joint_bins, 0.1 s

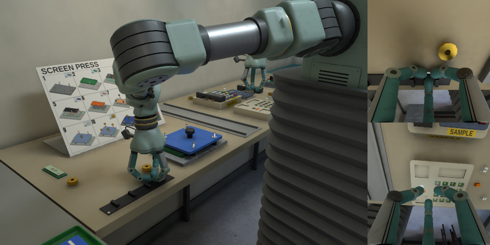R joints 93 37 -102 91 -116 95 -52, 542 -212 920, 0 0 -100, -24 -97 0, 25, tips 0 -20 147, 18 10 147, -18 10 146. L joints 63 84 -92 115 -125 81 -38, 303 456 804, -10 -2 -100, 67 -74 -5, 10, tips 0 12 133, 11 -6 133, -11 -7 133. Torso joints 375. Base. Camera -328 826 1229, 75 -57 -34, -60 -80 0

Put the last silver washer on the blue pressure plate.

128 128 128 128 128 128 128 45 128 128 128 128 128 128 128 128 128 133 131 132 132 129 137 124 0 128 128 128 127 129 127 129 128 127 128 128 128 128
